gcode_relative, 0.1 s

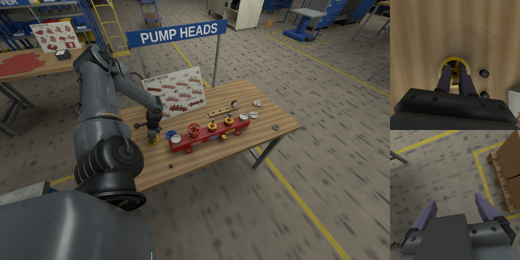R 348 -219 848, 48 0 -88, 0 -100 0, 94. L 41 650 848, -29 4 -96, 13 99 0, 23. Base. Head 75 52. Camera 180 73 1594, 16 60 -78, 96 -26 0

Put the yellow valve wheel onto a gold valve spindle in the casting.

T2 G91 G1 X0.0 Y0.0 Z7.5 A0.0 B0.0 C0.0 S11.3
